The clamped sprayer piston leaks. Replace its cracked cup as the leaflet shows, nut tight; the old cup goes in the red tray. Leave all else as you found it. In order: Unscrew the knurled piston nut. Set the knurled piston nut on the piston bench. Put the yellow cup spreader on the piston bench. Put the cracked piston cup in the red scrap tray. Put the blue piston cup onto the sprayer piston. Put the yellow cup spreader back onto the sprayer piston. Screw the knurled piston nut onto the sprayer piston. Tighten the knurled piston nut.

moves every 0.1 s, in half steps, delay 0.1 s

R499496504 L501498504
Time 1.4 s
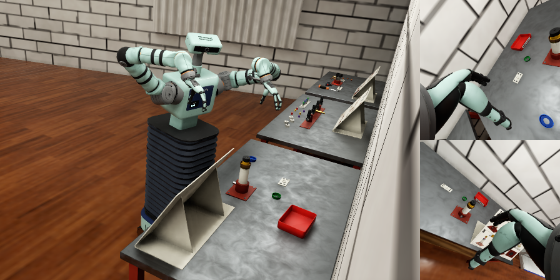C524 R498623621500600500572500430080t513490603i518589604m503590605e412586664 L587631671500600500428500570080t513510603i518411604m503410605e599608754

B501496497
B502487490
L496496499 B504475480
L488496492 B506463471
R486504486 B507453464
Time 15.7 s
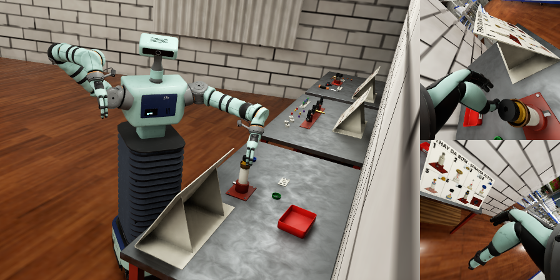C524 R408623577500600500544500410080t513490603i518589604m503590605e341587647 L559667588500600500513500599029t509474602i518432605m504432605e564644682

L485498529t500517502
L477498518t505514501
L473496507t508510501
L473496494t508505500
L479498485t507501500
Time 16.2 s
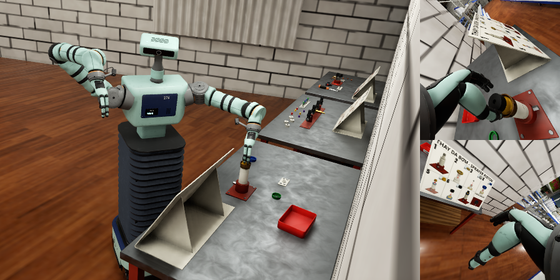C524 R408623578500600500544500410080t513490603i518589604m503590605e341587647 L555667592500600500514500599049t507494604i518432605m504432605e565645685

L488498480t505497500
L496498478t503494501
L507496479t500492501
L517496481t498490501
L527498489t494489500
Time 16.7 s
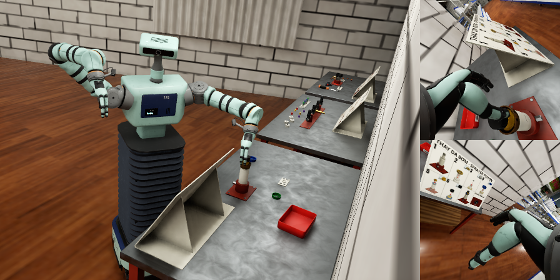C524 R408623578500600500544500410080t513490603i518589604m503590605e341587647 L553667587500600500513500599052t520497604i518432605m504432605e562644679

L532500499t490490500
L534500510t486493500
L532502521t484500500
L521502531t485507500
L508502535t488513500
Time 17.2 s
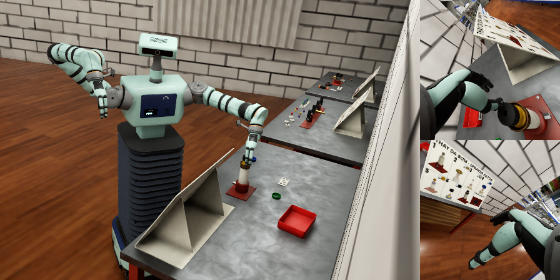C524 R408623577500600500544500410080t513490603i518589604m503590605e341586647 L558667586500600500513500599030t517475603i518432605m504432605e562644679

L491500534t494518501
L480498526t500517501
L474496513t505513501
L474496500t507508501
L478498489t507503501
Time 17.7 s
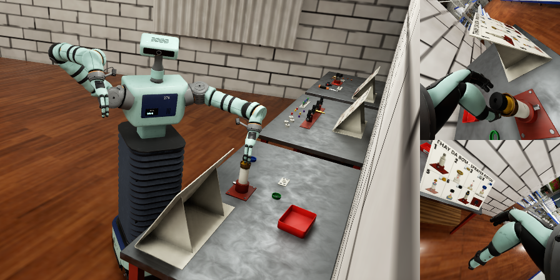C524 R408623578500600500544500410080t513490603i518589604m503590605e341587647 L556667592500600500514500599048t505493603i518432605m504432605e565645685

L483498483t507499501
L492496479t505495501
L500496478t504491501
L511496478t501488500
L519498483t497486500
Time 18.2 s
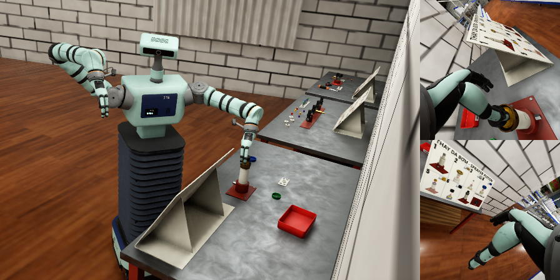C524 R408623578500600500544500410080t513490603i518589604m503590605e341587647 L553667587500600500513500599055t519500604i518432605m504432605e562644679

L527500493t493486500
L533500503t491489500
L533500515t487493500
L527500526t487501500
L516500534t485508500
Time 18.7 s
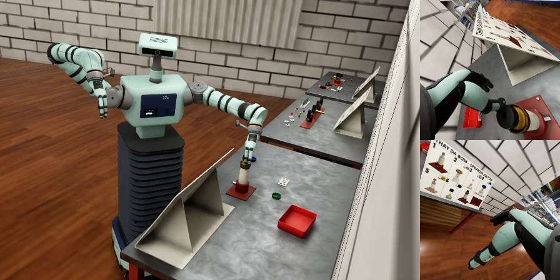C524 R408623577500600500544500410080t513490603i518589604m503590605e341586647 L558666586500600500513500599030t519474603i518432605m504432605e563644680

L504500538t488515501
L489502542t493521502
L479502544t500521502
L484498527t505515502
L495498509t507504501
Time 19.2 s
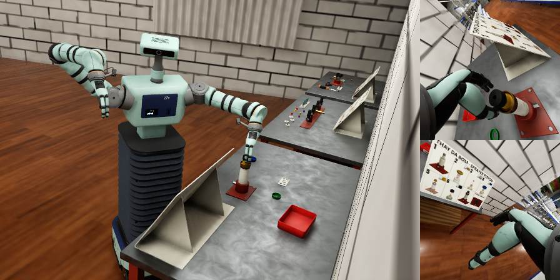C524 R408623578500600500544500410080t513490603i518589604m503590605e341587647 L557667595500600500514500599044t504488603i518432605m504432605e567645687

Lt507497501
hold
Lt503496500
hold
hold
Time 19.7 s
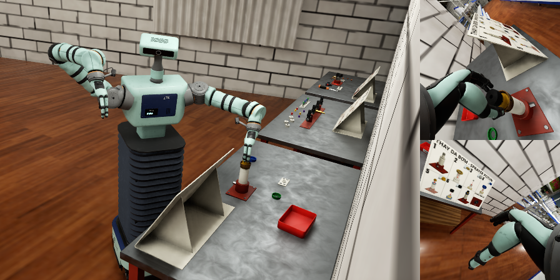C524 R408623578500600500544500410080t513490603i518589604m503590605e341587647 L556667595500600500514500599046t512490604i518432605m504432605e567645688

hold
L500496502
hold
hold
hold
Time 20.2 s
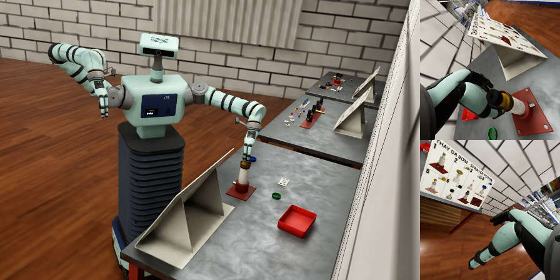C524 R408623578500600500544500410080t513490603i518589604m503590605e341587647 L557667595500600500514500599044t512489604i518432605m504432605e567645688

L498496502t500495500i500505500m500505500
hold
L500496500i500505500m500505500
Lt500496500i500504500m500505500
Lt500497500i500504500m500505500
Lt500496500i500504500m500505500
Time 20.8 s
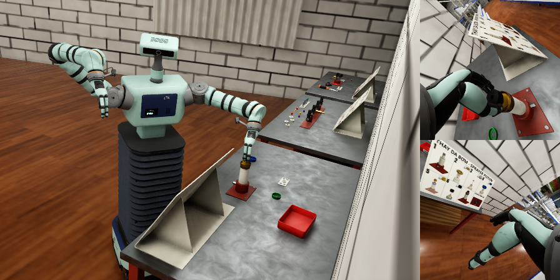C524 R408623578500600500544500410080t513490603i518589604m503590605e341587647 L557667595500600500514500599033t513484604i517438605m504439605e567645687

Lt500501500i500504500m500505500
L498496502500492500500i500504500m500505500
L498496502500454500500i500504500m500501500
L500496502500414500500t500496500i500501500m500501499
L503494504500398500500t501490499i500504499m500503499
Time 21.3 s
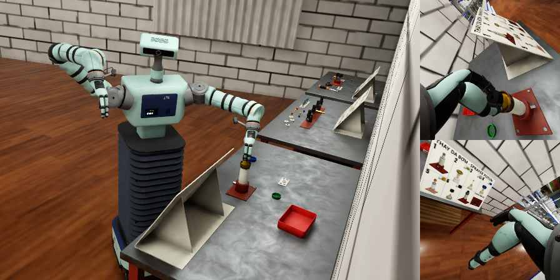C524 R408623578500600500544500410080t513490603i518589604m503590605e341587647 L556667595500600500498500600029t512484604i518443605m504443606e567643688

L503494504500394500500t501484497i500508498m500506498
L500494502500392500500t501485496i499510497m500507497
L502494502500392498500t501484496i499512497m500509497
L503492504500394498500
L501490506500400498500
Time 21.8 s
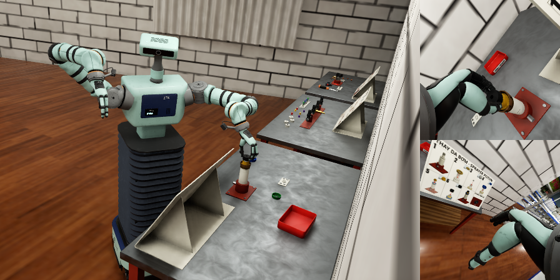C524 R408623578500600500544500410080t513490603i518589604m503590605e341587647 L557667595499600500414499552025t512481604i518444605m503443605e562634677

L501490504500438498500
hold
hold
hold
hold
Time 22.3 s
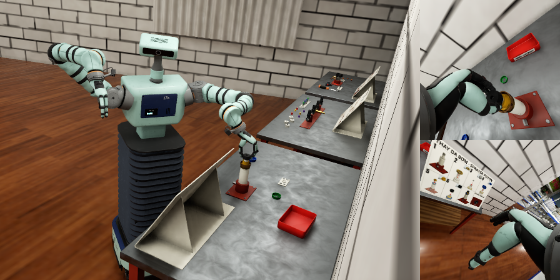C524 R408623578500600500544500410080t513490603i518589604m503590605e341587647 L557666595500600499400500507024t512481604i518444605m503443605e555627669

hold
L500500502
L500502502
hold
hold
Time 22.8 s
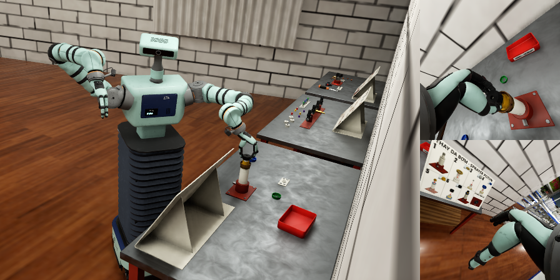C524 R408623578500600500544500410080t513490603i518589604m503590605e341587647 L557666595500600500400500507024t512481604i518444605m503443605e555628669

hold
L500492502
L500486502
hold
hold
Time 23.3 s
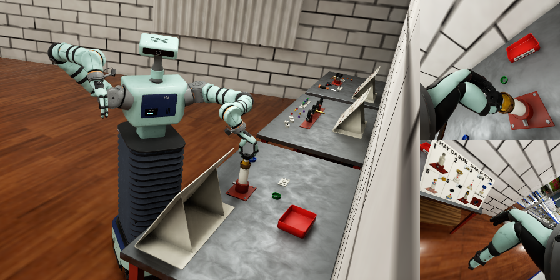C524 R408623578500600500544500410080t513490603i518589604m503590605e341587647 L557665594500600500400500507024t512481604i518444605m503443605e554627669

hold
hold
L501496504
L499494504
L499494504
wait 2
L501494504
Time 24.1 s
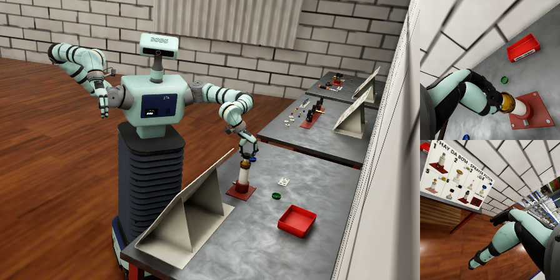C524 R408623578500600500544500410080t513490603i518589604m503590605e341587647 L557665595500600500400500507024t512481604i518444605m503443605e555627669

L501486506
L502462512
L504442522500504500500
L513452551502506500500
L521478578502506500500
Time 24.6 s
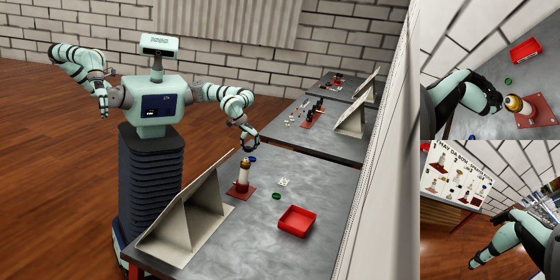C524 R408623578500600500544500410080t513490603i518589604m503590605e341587647 L558656598500600500400500509024t512481604i518444605m503443605e556622671

L521520580500506500500e544494568
L519560568500506500500e538520558
L515582552
L511592539502504502500
L507596531502506502500
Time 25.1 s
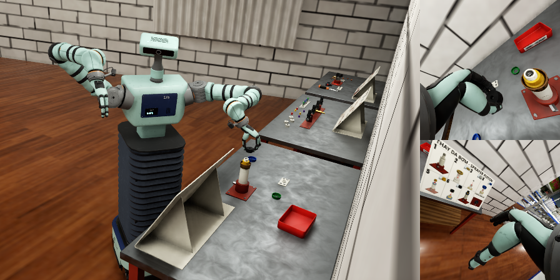C524 R408623578500600500544500410080t513490603i518589604m503590605e341586647 L563669616501600500401501514024t512481604i518444605m503443605e566624688

L507594529500506502500
L507594527e512564522
L506592525500504500500e507566519
L503580518
L500564512500504500500
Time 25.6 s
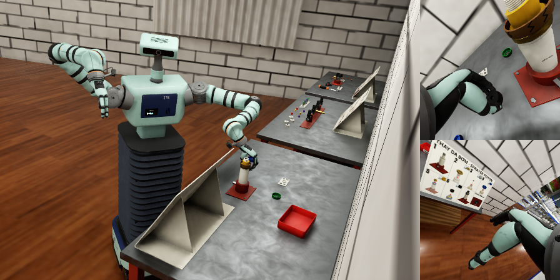C524 R408623578500600500544500410080t513490603i518589604m503590605e341587647 L565696623500600501402500519024t512481604i518444605m503443605e570639695

L499544506
L500526502
L500520502
L498516502
L498508502498500500500
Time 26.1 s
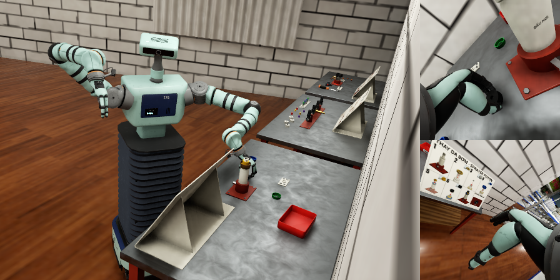C524 R408623578500600500544500410080t513490603i518589604m503590605e341586647 L565707624500600501402500520024t512481604i518444605m503443605e570647696

hold
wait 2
Lt500492499i500505499m501504499
Lt501500500i500500501m500501500
Lt500501500i500499500m500499500
L500496502t500501500i500498500m500498500
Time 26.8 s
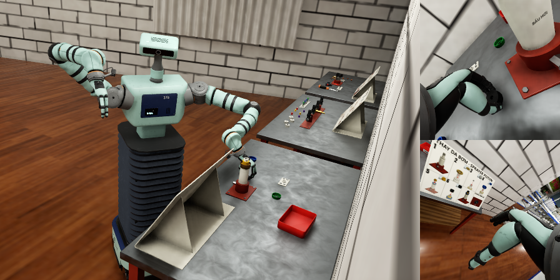C524 R408623578500600500544500410080t513490603i518589604m503590605e341586647 L565708624500600500402500520026t512482605i518444606m503443606e570647696

L500478502t500502500i500498500m500497500
L498454500t500502500i500497500m500497500
L497432496500506500500t500506500i500491500m500492500
L497416492500512500500t500504500
L495406485500514500500i500494500
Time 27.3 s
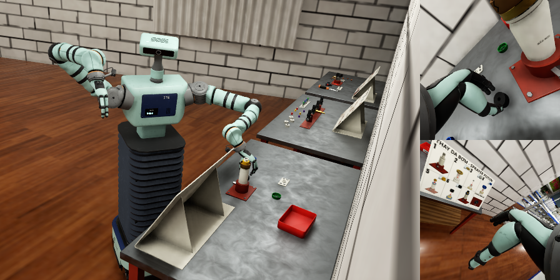C524 R408623578500600500544500410080t513490603i518589604m503590605e341586647 L565699623500600500402500522034t512485605i518439606m503439606e571642697

L494402479500514500500
L492402477500514500500
L492402475500514498500
L491404471500514500500
L488408467500516500500
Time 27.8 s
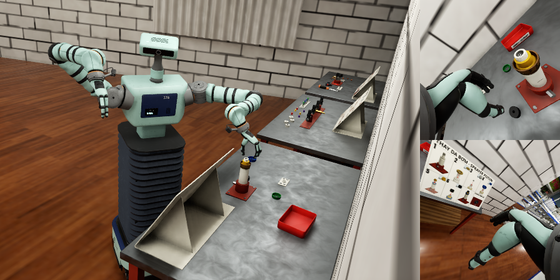C524 R408623578500600500544500410080t513490603i518589604m503590605e341586647 L563670616500600500407500536042t512488605i518434606m503433606e569628694

L484416454500516500500
L482434440500518500500
L480478430500518500500
L480522428498518498500
L486550452498516498500
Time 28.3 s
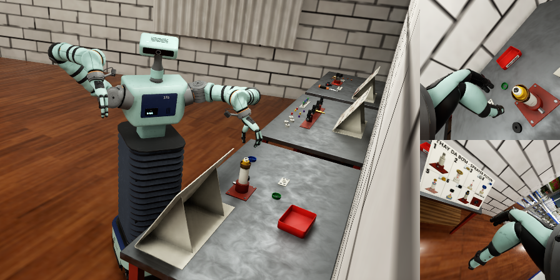C524 R408623578500600500544500410080t513490603i518589604m503590605e341586647 L558656600499600501414499551042t512488605i518434606m503433606e563627680

L493562481498512500500
L497552496
L500536502
L501526504
L499520504
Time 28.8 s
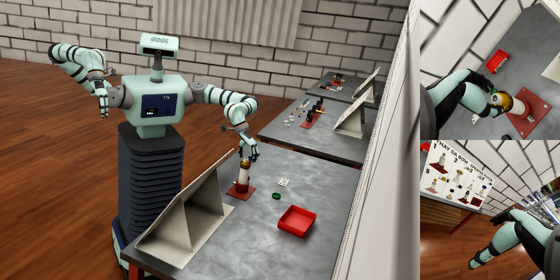C524 R408623578500600500544500410080t513490603i518589604m503590605e341586647 L557669595500600500418500557042t512488605i518433606m503433606e563635679

L498512502
hold
hold
hold
L501496504t500493500i500506500m500506500
L502494502
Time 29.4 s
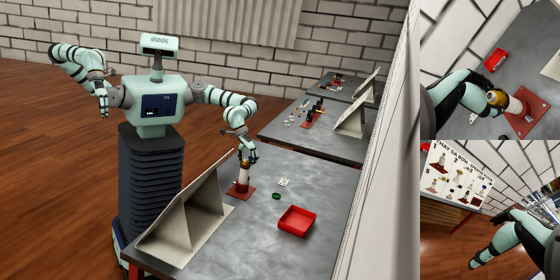C524 R408623578500600500544500410080t513490603i518589604m503590605e341586647 L557672595500600500418500557042t512488605i518434606m503433606e563636679

Li500506500m500506500
Lt500495500i500507500m500506500
Lt500496500i500507500m500506500
Lt500501500i500508500m500506500
Li500504499m500506499
